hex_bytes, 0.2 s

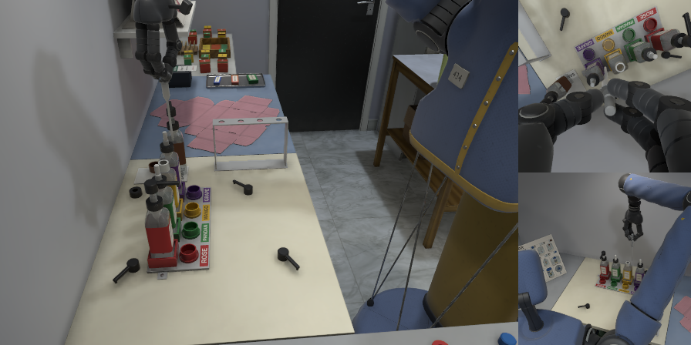R -220 305 890, 0 100 -2, -40 -2 -92, 1, tips 0 -12 176, 15 12 178, -15 10 178. Base. Camera 710, 0 55 83, 100 0 0

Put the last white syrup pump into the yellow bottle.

7BB9718CA8037F380CFFF800800800800800800800800800800800800
